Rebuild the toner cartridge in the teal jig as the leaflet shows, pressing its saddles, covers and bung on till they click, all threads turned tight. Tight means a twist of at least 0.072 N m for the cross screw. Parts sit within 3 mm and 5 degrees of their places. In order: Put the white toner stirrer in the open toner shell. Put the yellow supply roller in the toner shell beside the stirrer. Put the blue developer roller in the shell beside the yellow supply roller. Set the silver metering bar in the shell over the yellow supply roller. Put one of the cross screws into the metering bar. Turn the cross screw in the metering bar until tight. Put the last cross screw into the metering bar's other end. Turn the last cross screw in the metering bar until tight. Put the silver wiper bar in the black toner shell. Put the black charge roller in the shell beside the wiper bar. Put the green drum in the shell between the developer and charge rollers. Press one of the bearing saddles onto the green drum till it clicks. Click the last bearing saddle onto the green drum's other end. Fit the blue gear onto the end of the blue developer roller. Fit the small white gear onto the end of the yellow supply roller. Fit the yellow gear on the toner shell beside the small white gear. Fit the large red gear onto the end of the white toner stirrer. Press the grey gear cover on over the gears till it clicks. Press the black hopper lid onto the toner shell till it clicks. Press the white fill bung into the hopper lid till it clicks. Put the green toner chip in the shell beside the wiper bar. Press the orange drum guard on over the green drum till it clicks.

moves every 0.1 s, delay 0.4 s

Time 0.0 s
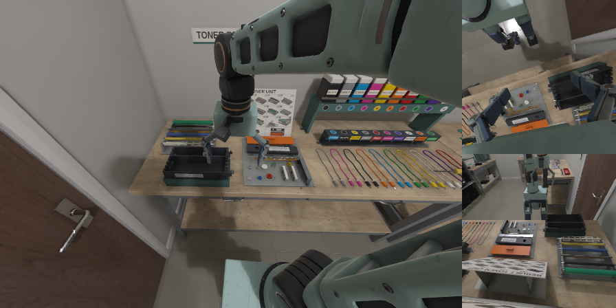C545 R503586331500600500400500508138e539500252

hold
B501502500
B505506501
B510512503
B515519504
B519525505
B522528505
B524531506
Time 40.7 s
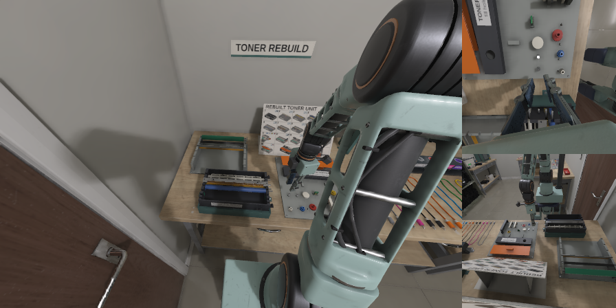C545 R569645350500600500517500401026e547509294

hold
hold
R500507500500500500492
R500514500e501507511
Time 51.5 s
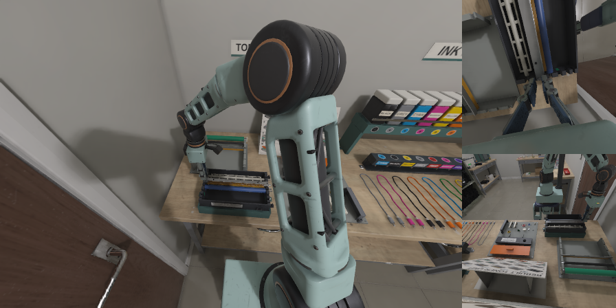C545 R470634357501600501509500400015e519515303

R500501500500440501500
R500504500500441501500
R500508500499444500500
R500511500499465500500e504508510
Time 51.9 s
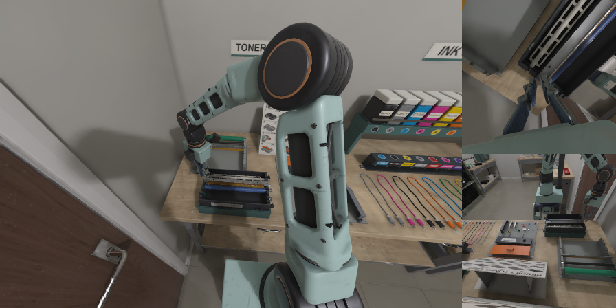C545 R470634357501600500583499444015e525517307

R500511500500488500500e499504504
R500506499e498501502
R500502500500500500500
hold
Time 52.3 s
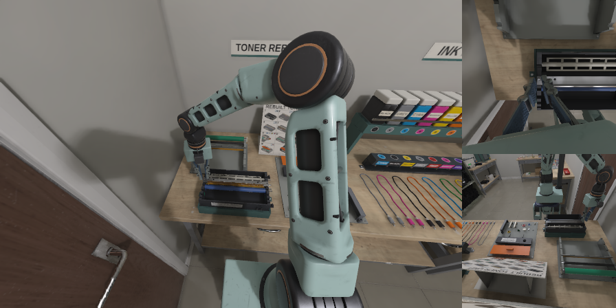C545 R470635357501600500596499528015e531520313

hold
R500502500500501500492
hold
R500502500500500500496
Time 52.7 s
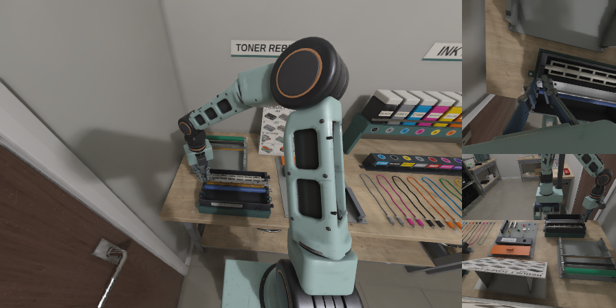C545 R470638357501600500592499539015e530521314

hold
R500502500500514500500
R500502500500538500500
R500502500501554500500
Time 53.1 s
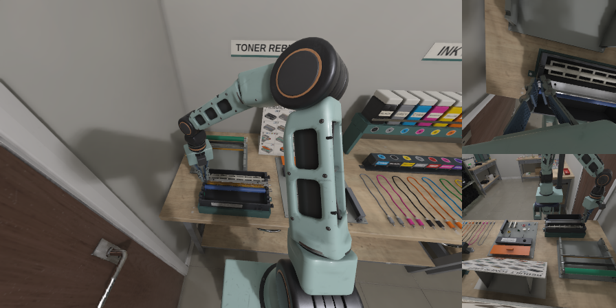C545 R470638357501600500592499538008e530521314

R500502500501560500500
R500502500500561500500
R500502500500562500500
R500502500500562500500
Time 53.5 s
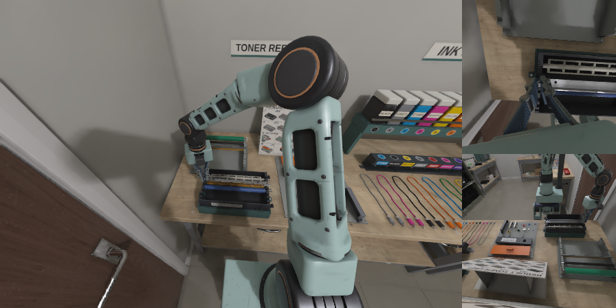C545 R470638357500600500599500515008e528520313

R500502500501561500500
R500502500501560499500
R500502500500562499500
R500502500500561500500
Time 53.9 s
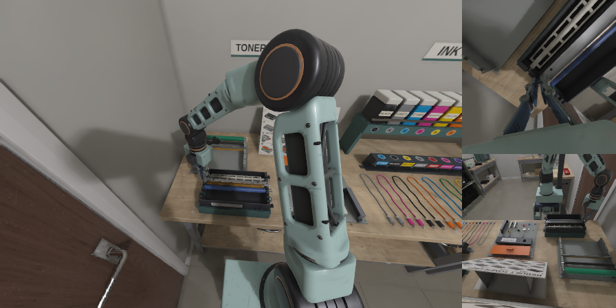C545 R470638357500600500574500432008e522518308

R500502500501561500500
R500502500501561500500
R500502501501561500500
R500502501501561500500
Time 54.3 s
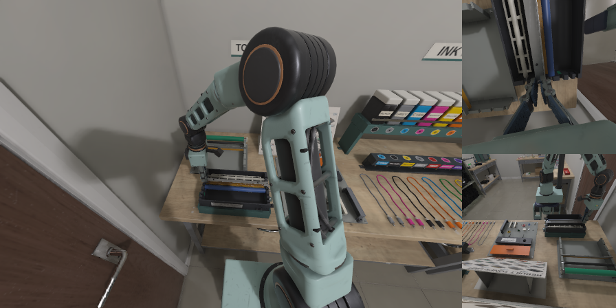C545 R470638357501600500494500400008e517516304

R500502501501561500500
R500502501500548500500
R500502501500524500500
R500502501500507500507
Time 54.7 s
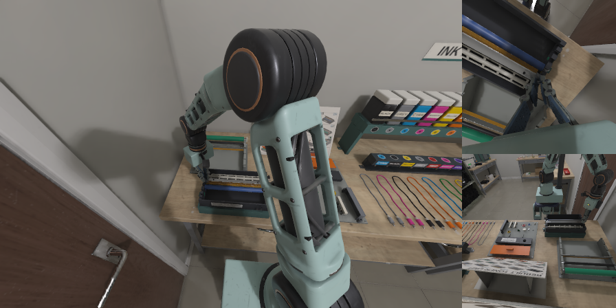C545 R470638357500600500418500443008e511516300

hold
hold
hold
R500499501501487500500
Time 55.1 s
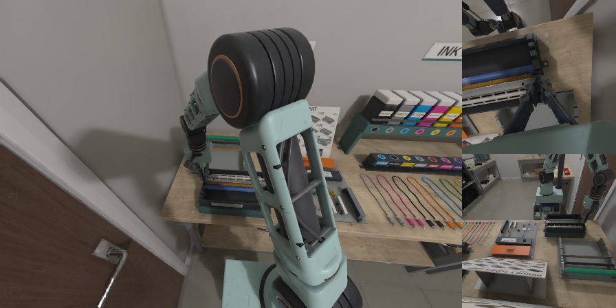C545 R470638357500600500400500503008e508515298

R500493501500464500500
R500490500500447500500
R500489500500441500500
R500493500499440500500
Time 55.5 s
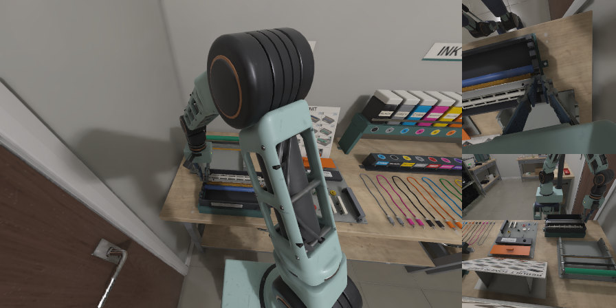C545 R470638357500600500400500504015e507516298

R500497501499440500500
R500500500500440500500
R500500499500440500500
R500500500499441500500
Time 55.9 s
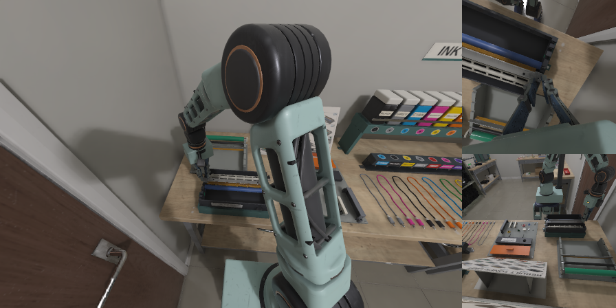C545 R470635357500600501420501440015e512514299

R500500500499440500500
R500500500500439500500e510503507
R500500500500440500500
R500500500499441500500
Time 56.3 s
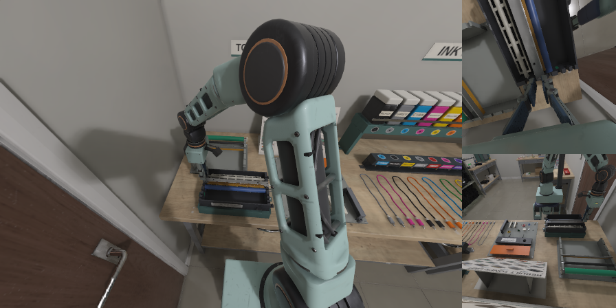C545 R470634357500600501497501400016e518515302

R500501500499440500500
R500503500500441500500
R500507500500440500500
R500510500499453500500
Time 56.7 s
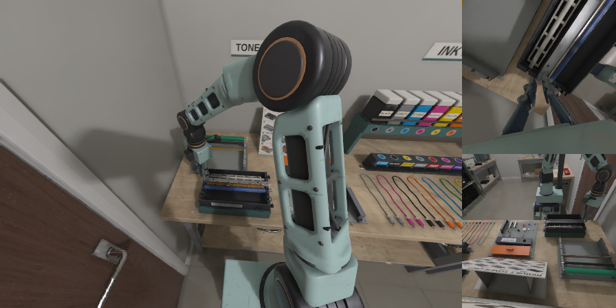C545 R470634357501600501576500435016e523516305

R500510500499478500500
R500508500
hold
hold
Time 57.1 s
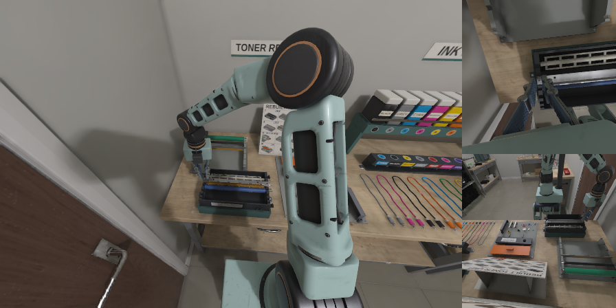C545 R470635357501600501598499519016e528519311

R500502500500500500492
hold
hold
hold
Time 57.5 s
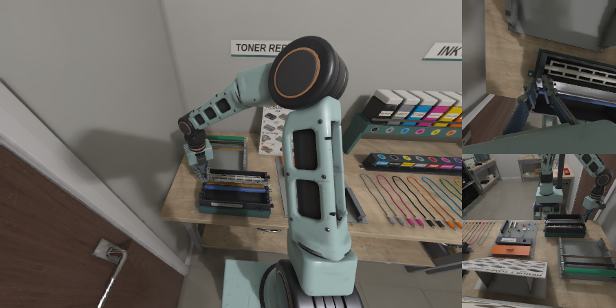C545 R470638357501600500592499538015e529521313

R500501500500505500500
R500501500500526500500
R500501500501548500500
R500501500501558500500
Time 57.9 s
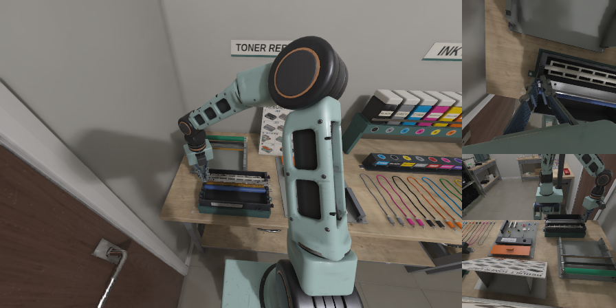C545 R470638357501600500592499539008e529521313

R500501500500560500500
R500501500500561500500
R500501500501560500500
R500501500501561499500
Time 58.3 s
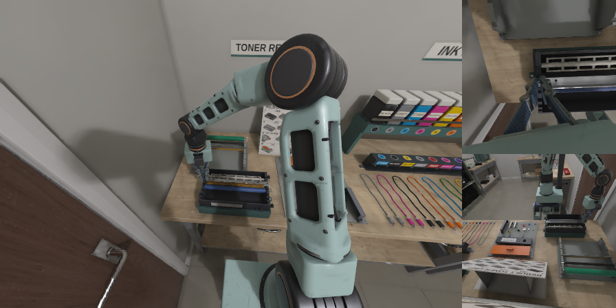C545 R470638357500600500600499504008e527520311

R500501500500560499500
R500502500500559500500
R500502500501559500500
R500502500501559499500
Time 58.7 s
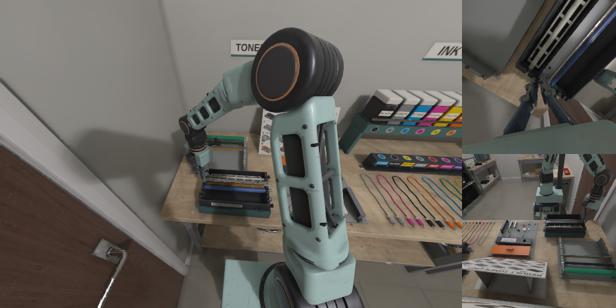C545 R470638357500600500565500424008e521517306

R500502501501561499500
R500502501501560500500
R500502501501559500500
R500502501501560500500
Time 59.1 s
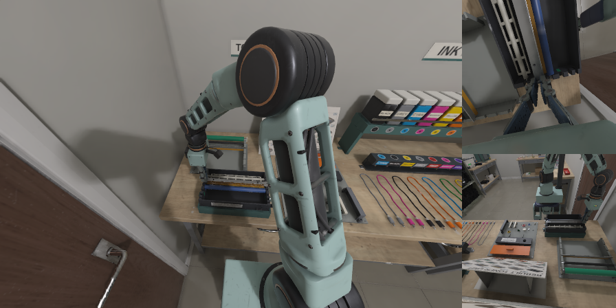C545 R470638357500600500482500402008e515516303

R500502501501556500500
R500502501501535500500
R500502501500513500507
hold
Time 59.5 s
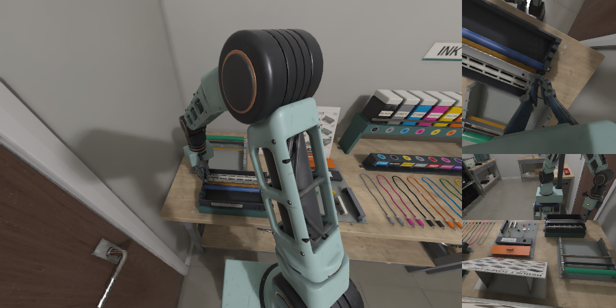C545 R470638357500600500412500453008e510516299

hold
hold
R500501501501495500500
R500496501500475500500e503498499
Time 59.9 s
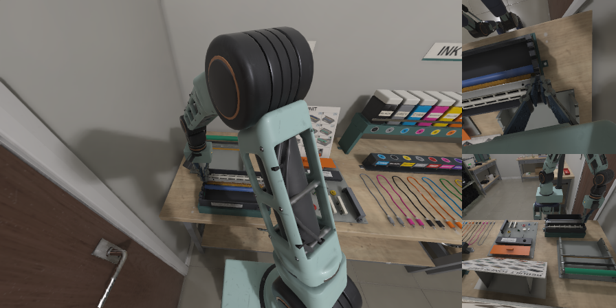C545 R470638357500600500400500505009e507515297

R500491501500453500500
R500489500500441500500
R500491499500440500500
R500495500500439500500
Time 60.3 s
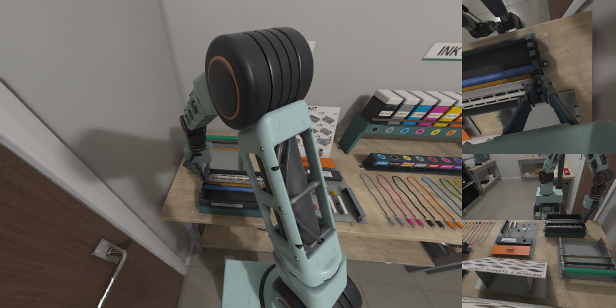C545 R470638357500600500400500503014e507515297

R500499501499440500500
R500500500499441500500
R500500500500439500500
R500500499500439500500
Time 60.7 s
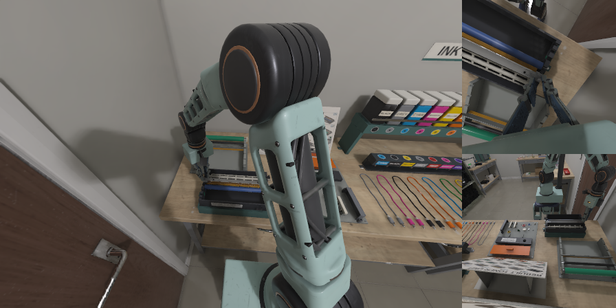C545 R470634357500600500427501432015e512514298

R500501500499440500500
R500501501499441500500
R500500500500440500500
R500500499500440500500
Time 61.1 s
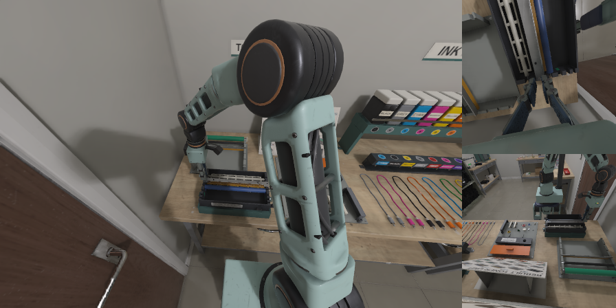C545 R470634357500600501508501400015e517515301

R500501499499440500500
R500505501499441500500
R500508501500445500500e509508512
R500510500500466500500e504506508
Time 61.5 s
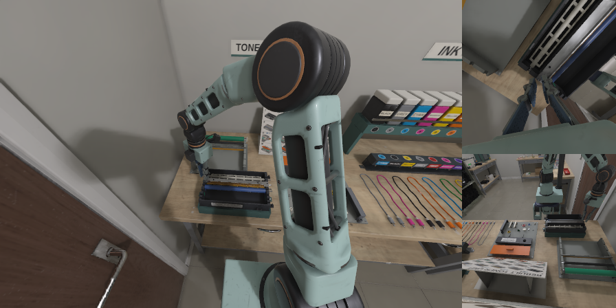C545 R470634357501600500583500444015e523516305

R500510499e500504505
R500506500
R500502500
hold
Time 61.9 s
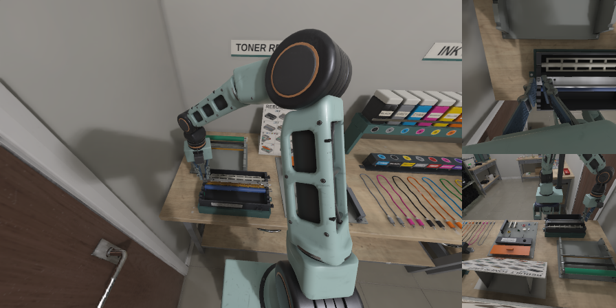C545 R470636357501600500596499527015e528519310

hold
R500502500500500500492
hold
R500502500500501500495
hold
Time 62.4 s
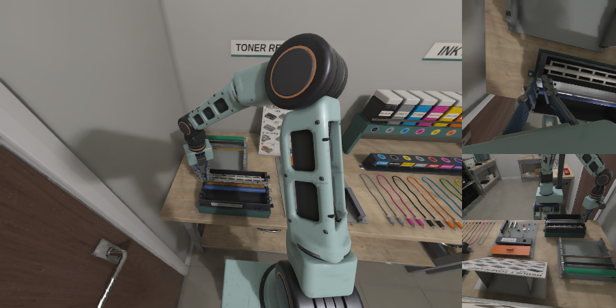C545 R470638357501600501592499538015e528520312

R500502500500514500500
R500502500500537500500
R500502500500554500500
R500502500500559500500
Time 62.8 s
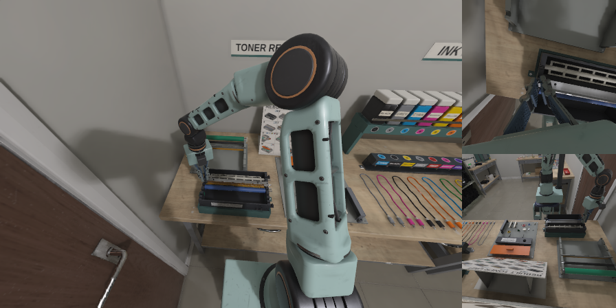C545 R470638357500600501592499538008e528520312

R500502500501562500500
R500502500501562499500
R500502500500562500500
R500502500500561500500
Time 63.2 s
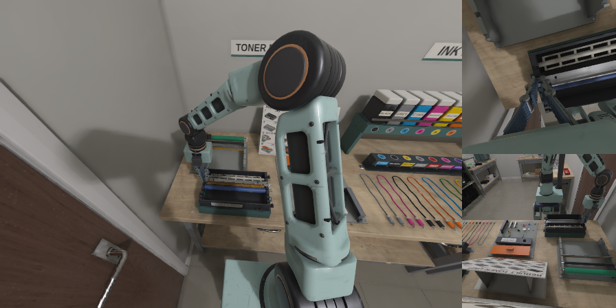C545 R470638357500600500599500483008e525519310

R500502500501561500500
R500502500501561500500
R500502500500562500500
R500502501500561500500
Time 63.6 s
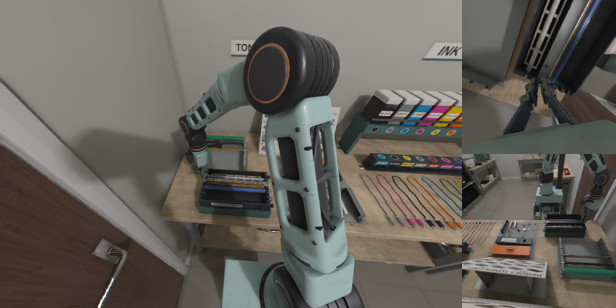C545 R470638357500600500547500412008e519517305

R500501501501561499500
R500501501501561499500
R500501501501562500500
R500501501501562500500
